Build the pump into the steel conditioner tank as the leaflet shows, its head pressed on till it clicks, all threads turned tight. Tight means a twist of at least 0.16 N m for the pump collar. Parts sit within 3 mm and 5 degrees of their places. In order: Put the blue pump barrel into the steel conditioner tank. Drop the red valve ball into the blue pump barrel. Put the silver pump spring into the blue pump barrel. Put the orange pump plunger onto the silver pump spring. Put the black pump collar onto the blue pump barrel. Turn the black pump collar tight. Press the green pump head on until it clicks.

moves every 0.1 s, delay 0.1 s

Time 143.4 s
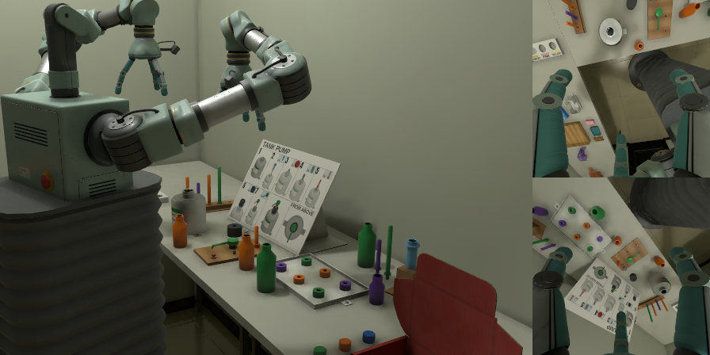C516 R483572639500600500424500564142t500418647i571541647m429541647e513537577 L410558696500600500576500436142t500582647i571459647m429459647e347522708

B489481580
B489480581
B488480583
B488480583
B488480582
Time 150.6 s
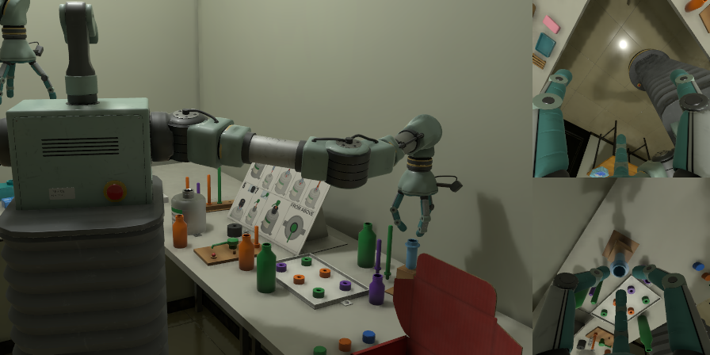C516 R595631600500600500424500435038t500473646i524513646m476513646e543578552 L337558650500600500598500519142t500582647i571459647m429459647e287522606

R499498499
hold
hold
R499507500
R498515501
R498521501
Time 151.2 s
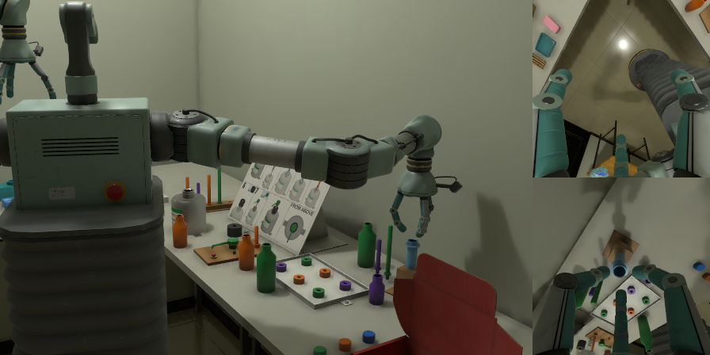C516 R594633600500600500424500435038t500473646i524513646m476513646e543580552 L337558650500600500598500519142t500582647i571459647m429459647e287522606

R499520501
R499513500
hold
R499500499
hold
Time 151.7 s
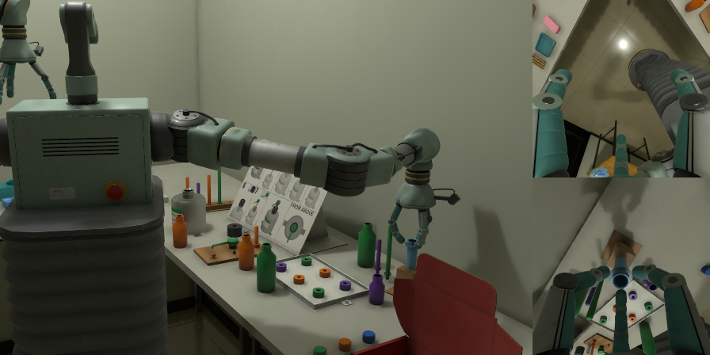C516 R594639601500600500424500435038t500473646i524513646m476513646e543583552 L337558650500600500598500519142t500582647i571459647m429459647e287522606

hold
R500499499t500504500i497498500m503498500
Rt500505500i496498500m504498500
Rt500505500i496498500m504498500
Rt500505500i496498500m504498500
Rt500505500i496498500m504498500
Rt500505500i496498500m504498500
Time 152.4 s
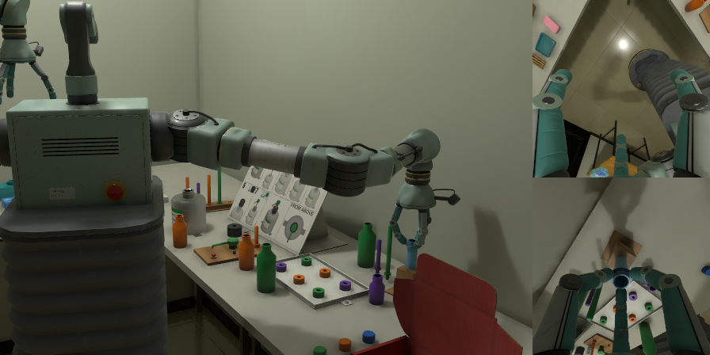C516 R594640601500600500424500435027t500479647i519511647m481511647e543583552 L337558650500600500598500519142t500582647i571459647m429459647e287522606

Rt500505500i496498500m505497500
R499498499t500501499i498499499m502499499
R499491499t500506497i492496496m508495496e501500502
R499481499t500510494i486492492m514492492
R499464499t500513493i483490490m517490490
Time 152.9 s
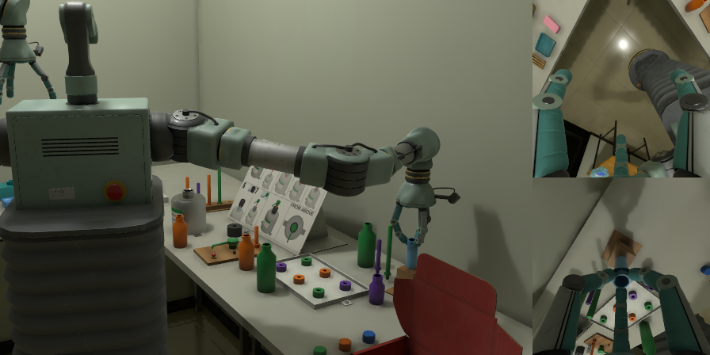C516 R594637601500600500424500435023t500482646i517510647m482510647e543582552 L337558650500600500598500519142t500582647i571459647m429459647e287522606

R498451499500499500500t500513494
R494445501i483491491
R488447503e502472500
R476457508
R464467512
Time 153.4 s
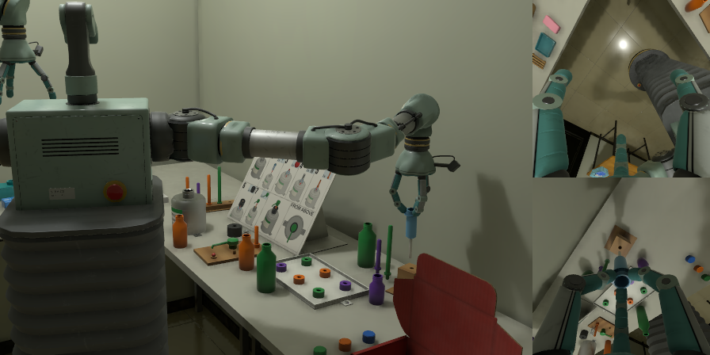C516 R590615602500600500425500434022t500483646i518510647m483511647e544570551 L337558650500600500598500519142t500582647i571459647m429459647e287522606

R452476517e497487491
R444481520
R440486523
R439489524
R439492526
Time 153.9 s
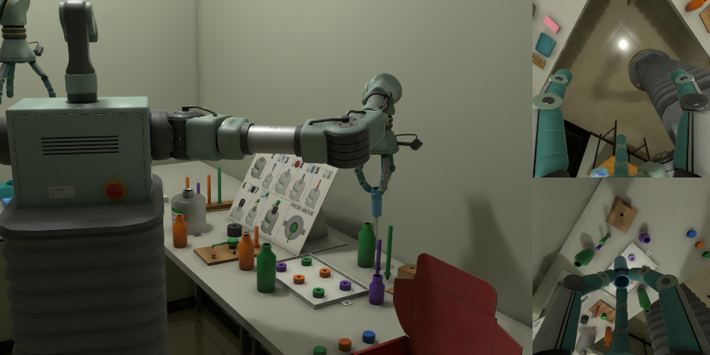C516 R566607612501600500425501434022t500483646i518510647m483511647e543567549 L337558650500600500598500519142t500582647i571459647m429459647e287522606

R439495527
R440497528
R441498529
R442498531e509500537 Le501500501
R442498532
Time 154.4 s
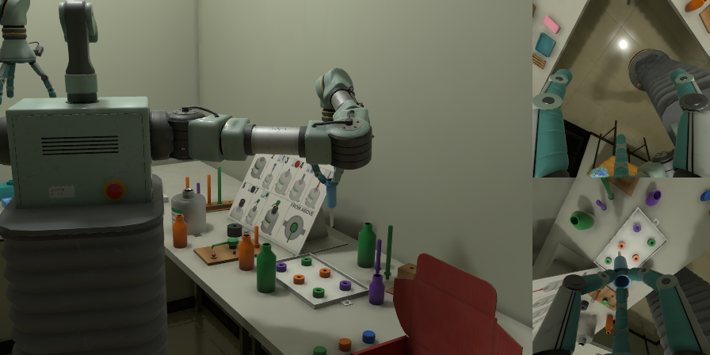C516 R539606626501600500425500434022t500483646i518510647m483511647e546569559 L337558650500600500598500519142t500582647i571459647m429459647e287522606

R442498532
R443498533
R444498534
R445497536
R446497537
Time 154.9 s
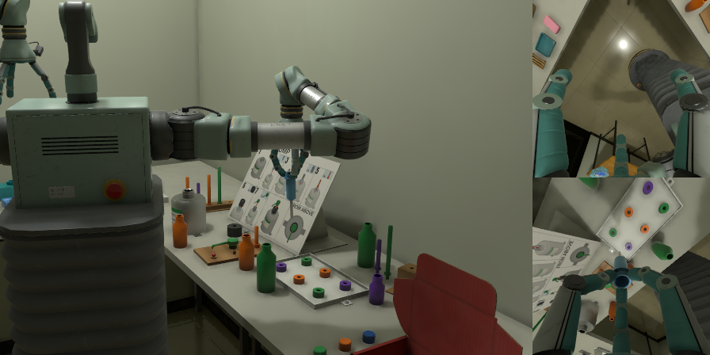C516 R516606640501600500425500434022t500483646i518510647m483511647e548569579 L337558650500600500598500519142t500582647i571459647m429459647e287522606

R446497538
R447498538500501501500
R447498540
R448498541
R449497541
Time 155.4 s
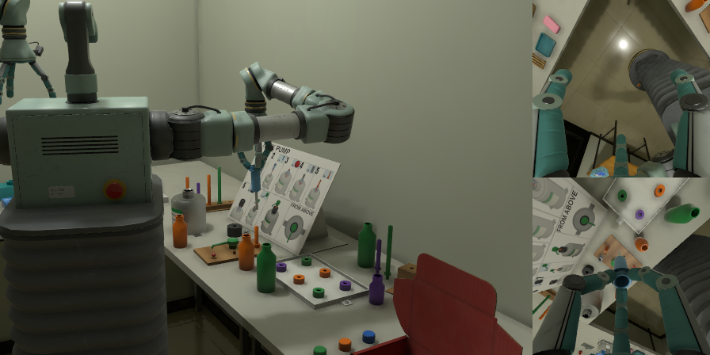C516 R492606659500600499424500435022t500483646i518510647m483511647e543566610 L337558650500600500598500519142t500582647i571459647m429459647e287522606

R450497542
R451498543e461493557
R452498544e459494553
R453497545
R454497546
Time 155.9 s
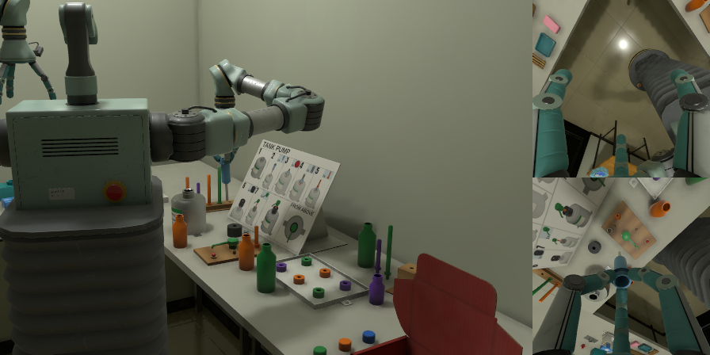C516 R468605681500600499424499435022t500483646i518510647m483511647e523563642 L337558650500600500598500519142t500582647i571459647m429459647e287522605

R455498547
R456498548
R457498548
R459498548
R462498545
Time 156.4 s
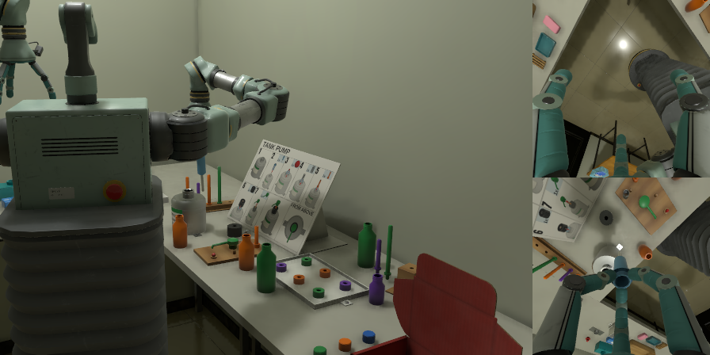C516 R450605702500600499424499435022t500483646i518510647m483511647e505561656 L337558650500600500598500519142t500582647i571459647m429459647e287522605

R469497537
R478497527
R489498514
R496498505
R500499500501500500500
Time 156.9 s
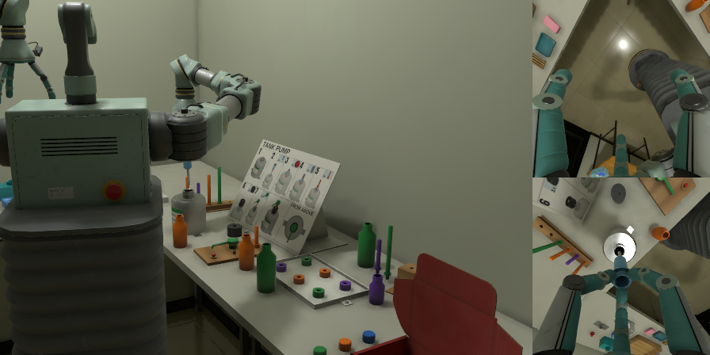C516 R438605716500600499424499435022t500483646i518510647m483511647e486559665 L337558650500600500598500519142t500582647i571459647m429459647e287522605

hold
hold
hold
hold
hold
R501499498
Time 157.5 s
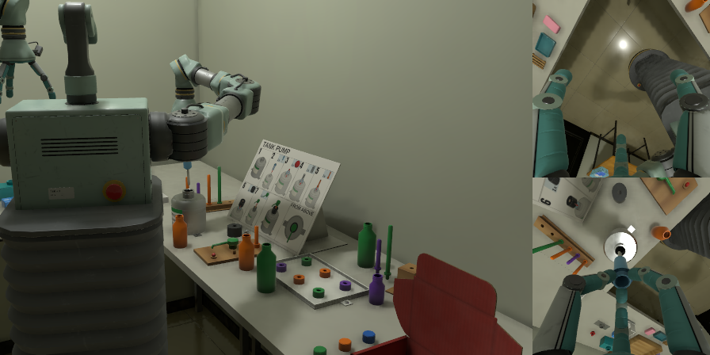C516 R438605716500600500424500435022t500483646i518510647m483511647e486559665 L337558650500600500598500519142t500582647i571459647m429459647e287522605

hold
hold
hold
R501506500498500502500
R502515501497500504500
R503527501
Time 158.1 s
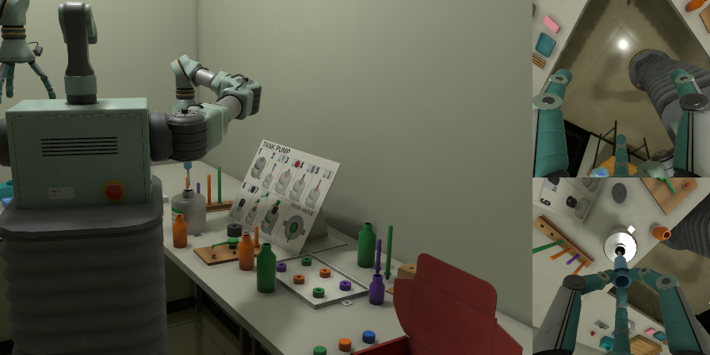C516 R439605716499600499424499435022t500483646i518510647m483511647e486559665 L337558650500600500598500519142t500582647i571459647m429459647e287522605

R502535500
R501537499
R500532498500500500500
R500525498
R500521498
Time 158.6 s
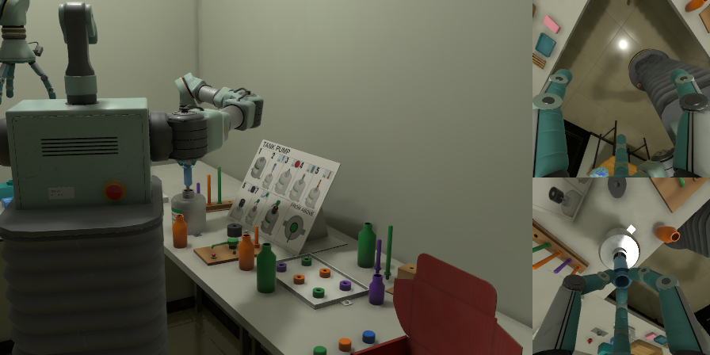C516 R439621717497600497424495435022t500483646i518510647m483511647e488571665 L337558650500600500598500519142t500582647i571459647m429459647e287522605

R501521499
R501524499
R500526499
R500526498
R500522498
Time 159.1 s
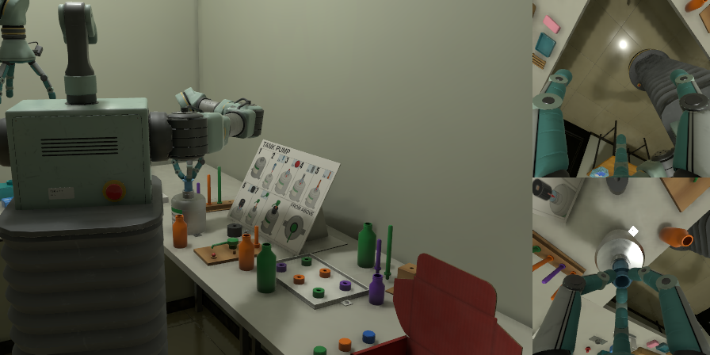C516 R439633717497600497425495435022t500483646i518510647m483511647e488578665 L337558650500600500598500519142t500582647i571459647m429459647e287522605

R500517498
R500509499
R500503499
hold
hold
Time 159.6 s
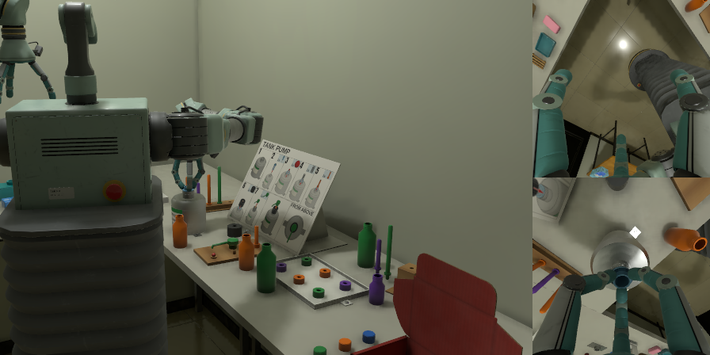C516 R439638716496600497424495435022t500483646i518510647m483511647e488580665 L337558650500600500598500519142t500582647i571459647m429459647e287522605

hold
Rt500510496i485492492m515491492
Rt500502499i493496496m507495496
Rt500494500i502502499m498501499
R500499499t500491501i505504500m494502500
R500490498500499500500t500490501i506504500m493503500
R501479497t500501501i498499500m501499500
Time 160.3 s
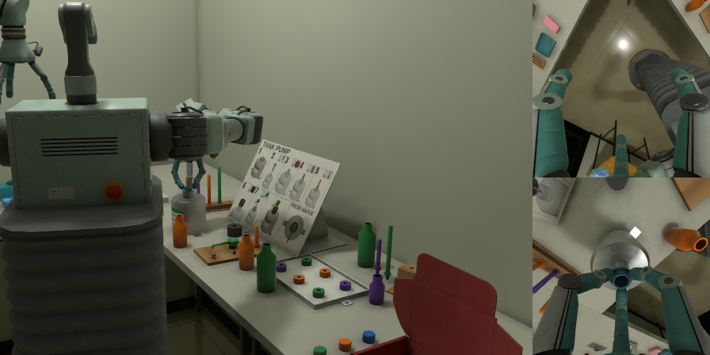C516 R439638716497600497425495434033t500475646i521512646m479512647e487580665 L337558650500600500598500519142t500582647i571459647m429459647e287522605

R503470493t500506499i493496498m507496498
R506468486t500509497i489494496m512493496
R509477475t500501500i500500501m501500500
R513489464500500499500t500503499i497498499m503498499e527502488
R518503453t500499502i503501503m497502503
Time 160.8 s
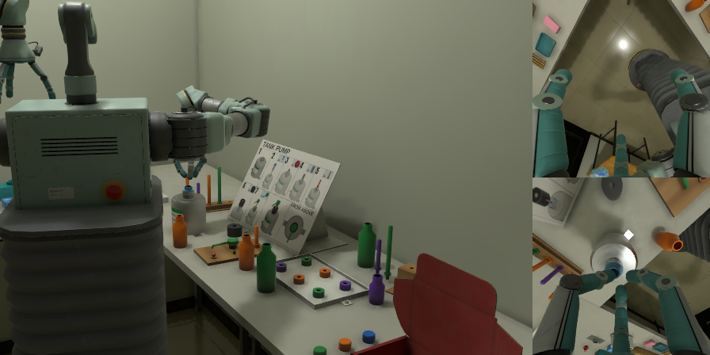C516 R441628711497600497425495434020t500481645i515509645m485509645e492575663 L337558650500600500598500519142t500582647i571459647m429459647e287522605

R521511446501501499500t500501500i497498499m503498500
R523515441t500499501i502501501m498501501
R523516440
R522517439500500499500
R522517440i501501501
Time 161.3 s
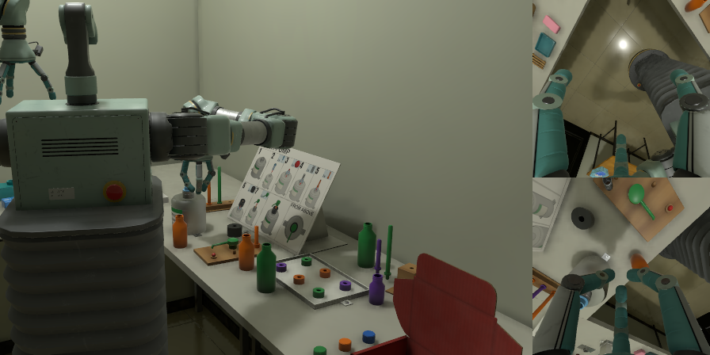C516 R452634683498600499424498435021t500481646i516509646m484509646e514582649 L337558649500600500598500519142t500582647i571459647m429459647e287522605

R521520441500500499500
R521524443500500499500
R520527445
R519526449500500499500
R515521458
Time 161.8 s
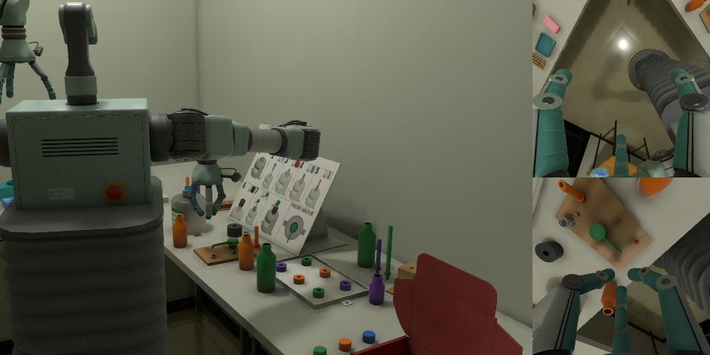C516 R462646658500600500424499435022t500481646i517510647m483510646e528587634 L337558650500600500598500519142t500582647i571459647m429459647e287522605

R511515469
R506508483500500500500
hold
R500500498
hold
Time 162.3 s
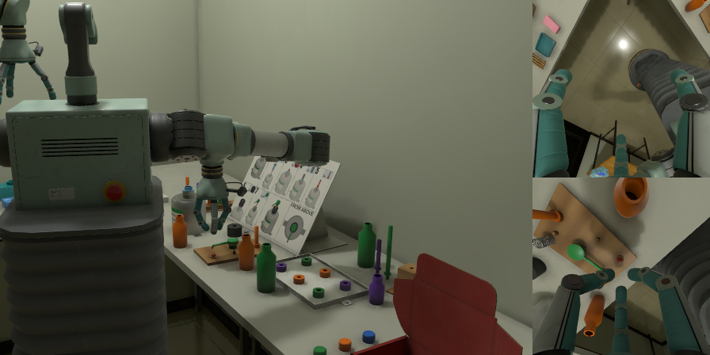C516 R465650650500600500424500435022t500481646i517510647m483510646e531587629 L337558650500600500598500519142t500582647i571459647m429459647e287522606

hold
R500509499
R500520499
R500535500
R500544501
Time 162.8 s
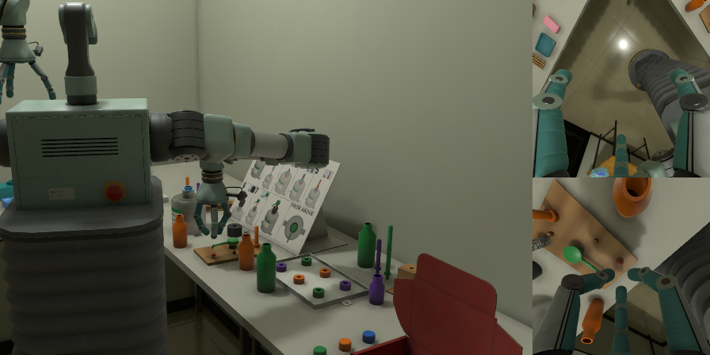C516 R465655650500600500424500435022t500481646i517510647m483510646e531589629 L337558650500600500598500519142t500582647i571459647m429459647e287522606

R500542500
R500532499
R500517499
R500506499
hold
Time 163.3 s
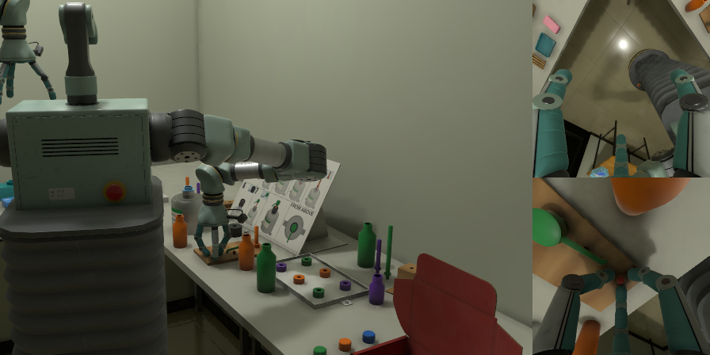C516 R465670651500600499424500435022t500481646i517510647m483510646e530597628 L337558650500600500598500519142t500582647i571459647m429459647e287522606

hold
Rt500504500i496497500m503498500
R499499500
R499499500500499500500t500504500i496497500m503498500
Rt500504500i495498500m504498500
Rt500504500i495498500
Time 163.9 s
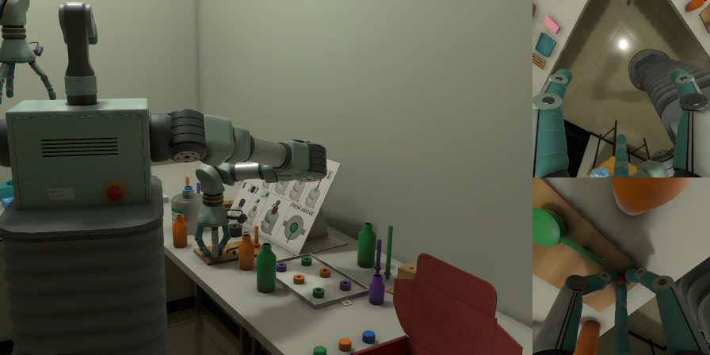C516 R465670651500600499425500434014t500485646i513507647m486508646e529597628 L337558650500600500598500519142t500582647i571459647m429459647e287522606

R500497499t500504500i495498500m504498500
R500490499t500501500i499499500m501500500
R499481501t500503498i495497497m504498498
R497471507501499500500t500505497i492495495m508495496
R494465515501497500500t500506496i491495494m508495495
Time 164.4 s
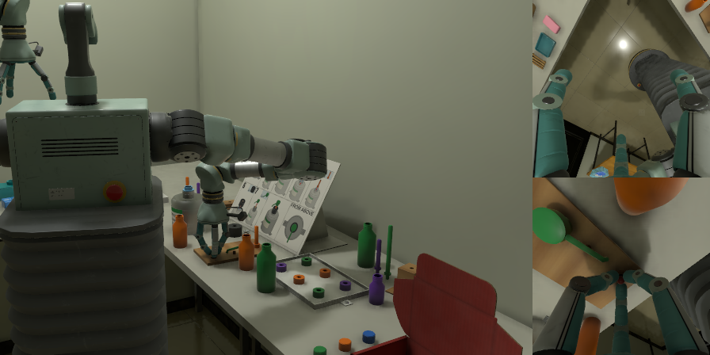C516 R465667651500600499425499434009t500487647i510506647m488507647e530595628 L337558650500600500598500519142t500582647i571459647m429459647e287522606

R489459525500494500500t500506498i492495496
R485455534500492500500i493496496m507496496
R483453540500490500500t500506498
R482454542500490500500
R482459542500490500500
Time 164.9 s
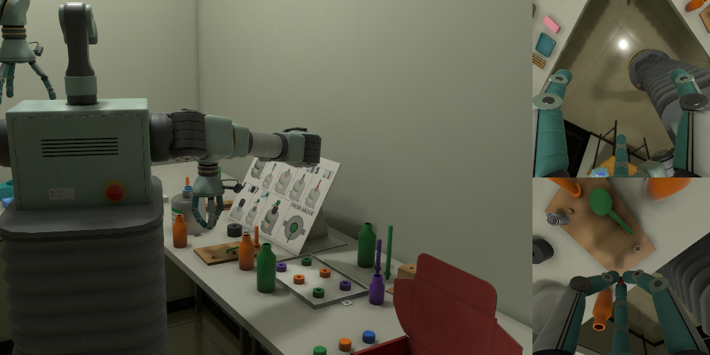C516 R459647665500600500433500426007t500488646i509505646m489506646e523587640 L337558650500600500598500519142t500582647i571459647m429459647e287522606

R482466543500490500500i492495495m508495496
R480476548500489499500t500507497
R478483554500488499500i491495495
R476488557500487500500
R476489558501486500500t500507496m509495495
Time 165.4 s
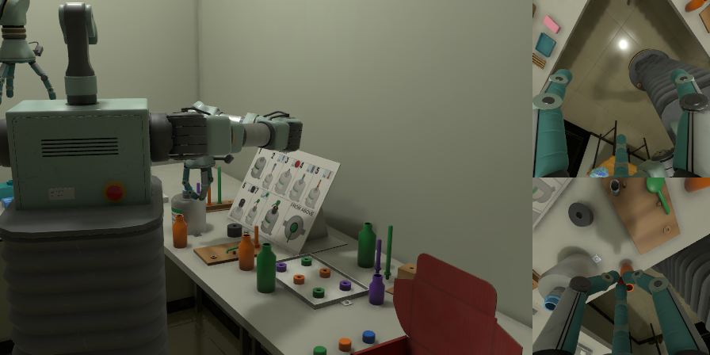C516 R450635688500600499446499416007t500488646i509505646m489506646e509580654 L337558650500600500598500519142t500582647i571459647m429459647e287522605

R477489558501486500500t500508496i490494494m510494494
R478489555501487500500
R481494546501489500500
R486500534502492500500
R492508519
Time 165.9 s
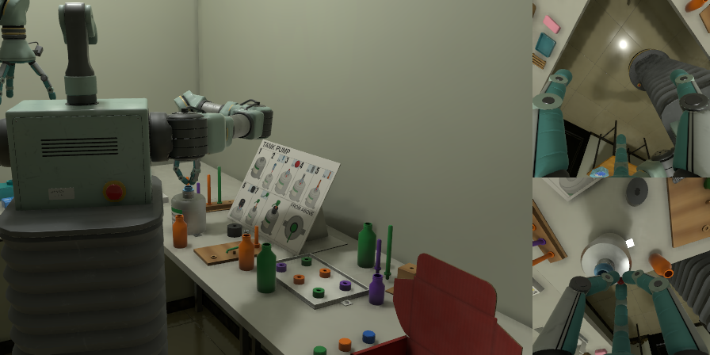C516 R441632711500600499463499407007t500488646i509505646m489506646e493575663 L337558650500600500598500519142t500582647i571459647m429459647e287522605

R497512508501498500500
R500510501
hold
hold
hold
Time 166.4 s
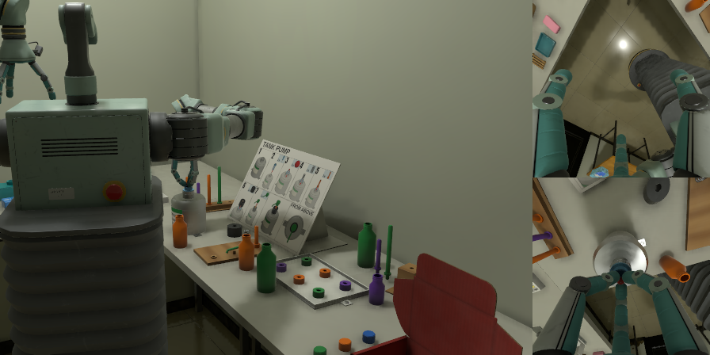C516 R439636716500600500467500406007t500488646i509505646m489506646e488577665 L337558650500600500598500519142t500582647i571459647m429459647e287522605

R500499499t500506497i492495496m508495496
Rt500502499i497498499m503498499
Rt500499500i501500500m499500500
R500499499500499500500t500498500i502501500m498501500
Rt500497500i503502500m497502500
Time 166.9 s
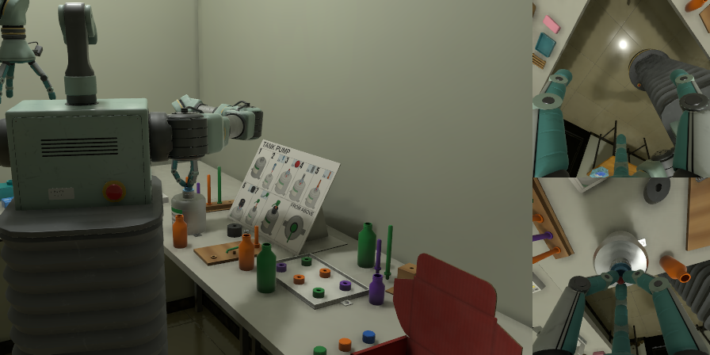C516 R439636716500600500467500406009t500487647i510506647m488507646e488577665 L337558650500600500598500519142t500582647i571459647m429459647e287522605

R500497498t500497500i503502500m497502500
R501490498t500497500i504502500
R503482497500498500500t500497500i505503500
R509477492500493500500t500494500i507504500m496503500
R517478486500487500500
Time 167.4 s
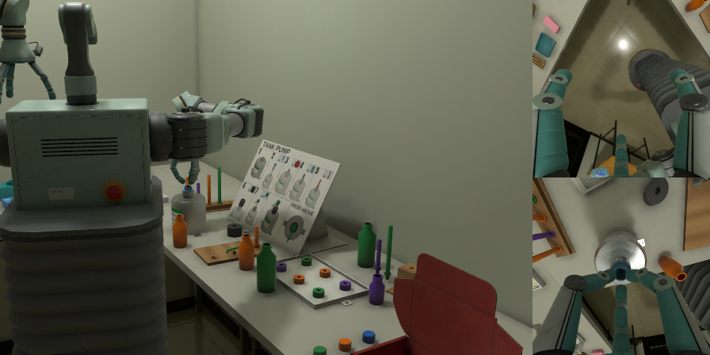C516 R440631716500600500471500404020t500481646i516509646m484509646e489574665 L337558650500600500598500519142t500582647i571459647m429459647e287522605

R527488480500480500500m496502500
R535501475500474500500
R541512470500469501500
R545518467500465501500
R548521465500463500500
